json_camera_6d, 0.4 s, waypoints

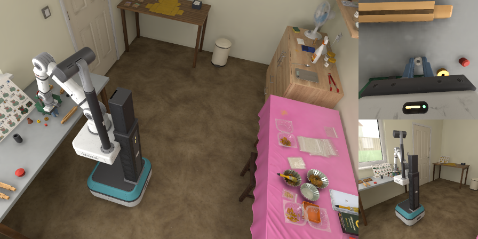R -983 -40 1806, -7 64 77, -27 73 -63, 19. Base. Camera 1441, 7 -64 -77
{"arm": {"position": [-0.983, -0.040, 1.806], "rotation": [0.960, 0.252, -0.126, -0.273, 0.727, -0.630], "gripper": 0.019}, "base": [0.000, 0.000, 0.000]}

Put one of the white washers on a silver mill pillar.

{"arm": {"position": [-0.989, -0.144, 1.691], "rotation": [0.959, 0.252, -0.126, -0.274, 0.728, -0.629], "gripper": 0.000}, "base": [0.000, 0.000, 0.000]}
